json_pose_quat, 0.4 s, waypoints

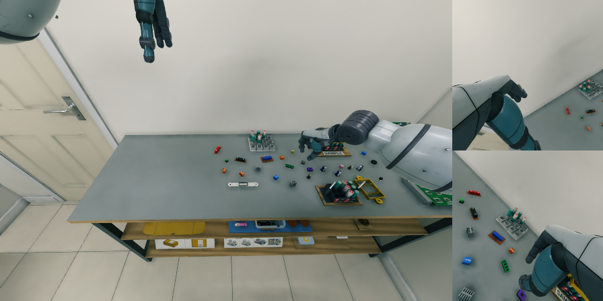R 697 -373 128, 2 -6 -100, 96 27 0, 16, tips 21 33 153, 23 84 155, 9 54 93. L 655 159 553, 0 1 -100, -100 0 0, 119, tips 21 14 152, 30 -130 154, 6 -130 154. Base. Camera 187 -1 647, 72 -1 -70, -2 -100 0
{"right": {"position": [0.697, -0.373, 0.128], "rotation": [0.027, 0.604, 0.796, -0.017], "gripper": 0.016, "thumb": [0.021, 0.033, 0.153], "index": [0.023, 0.084, 0.155], "middle": [0.009, 0.054, 0.093]}, "left": {"position": [0.655, 0.159, 0.553], "rotation": [0.002, -0.707, 0.707, 0.002], "gripper": 0.119, "thumb": [0.021, 0.014, 0.152], "index": [0.030, -0.130, 0.154], "middle": [0.006, -0.130, 0.154]}, "base": [0.000, 0.000, 0.000]}

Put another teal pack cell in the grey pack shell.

{"right": {"position": [0.802, -0.265, 0.128], "rotation": [0.031, 0.502, 0.864, -0.012], "thumb": [0.021, 0.032, 0.153]}, "left": {"rotation": [0.001, -0.707, 0.707, 0.002]}}
